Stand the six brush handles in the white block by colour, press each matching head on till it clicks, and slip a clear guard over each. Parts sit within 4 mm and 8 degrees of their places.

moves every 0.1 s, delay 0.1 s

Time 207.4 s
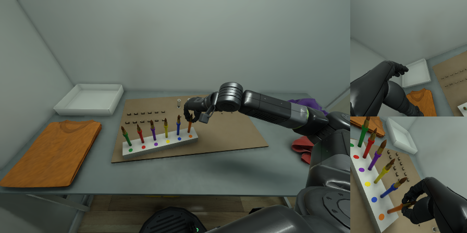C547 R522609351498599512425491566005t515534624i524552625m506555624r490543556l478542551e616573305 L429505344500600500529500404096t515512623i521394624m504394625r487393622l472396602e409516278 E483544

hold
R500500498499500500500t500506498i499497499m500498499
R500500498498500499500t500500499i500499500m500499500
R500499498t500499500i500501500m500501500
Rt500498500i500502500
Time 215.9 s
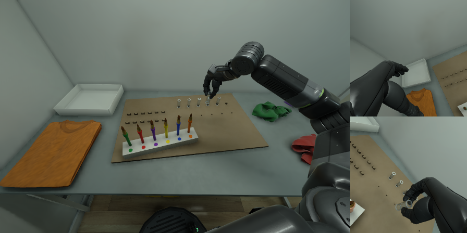C547 R542589369500600500461500592011t515533624i523559625m506559625r490542556l478542551e615566307 L429505344500600500529500404096t515512623i521394624m504394625r487393622l472396602e409516278 E483544

R461485462499488500500
R465489466499491500500
R474493474499494500500
R484498484e492498507
R492500492e497498503
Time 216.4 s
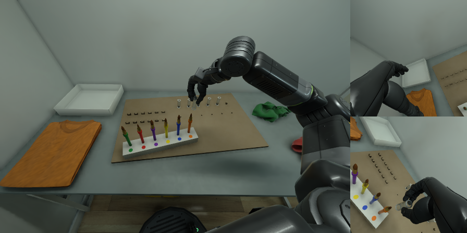C547 R524583353501600500445501584011t515533624i523559625m506559625r490543556l478542551e608565314 L429505344500600500529500404096t515512623i521394624m504394625r487393622l472396602e409516278 E483544

hold
hold
R500499499
hold
Ri500496499
hold
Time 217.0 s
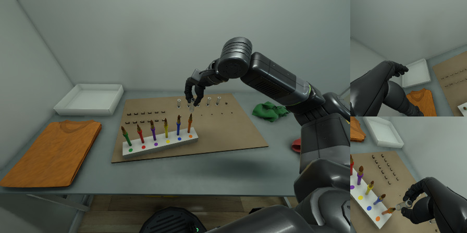C547 R522584351500600499445501583011t515533624i523559625m506559625r490543556l478542551e607565315 L429505343500600500529500404096t515512623i521394624m504394625r487393622l472396602e409516278 E483544

R500500499
hold
hold
hold
R499501499
R499504499
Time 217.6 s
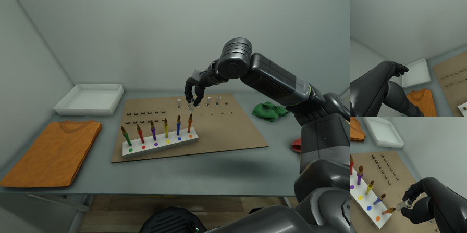C547 R522584351500600499445501583011t515533624i524559625m506559625r490543556l478542551e607565315 L429505343500600500529500404096t515512623i521394624m504394625r487393622l472396602e409516278 E483544

R500510499
R500514498
R500516498
R499517499
R499517499
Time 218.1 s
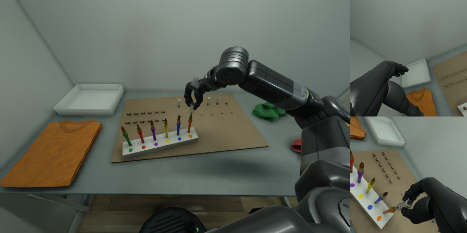C547 R522589351500600499445501583011t515533624i524559625m506559625r490543556l478542551e608567313 L429505343500600500529500404096t515512623i521394624m504394625r487393622l472396602e409516278 E483544

R499515499
R500513499
R500512499
R500510498
R500509498
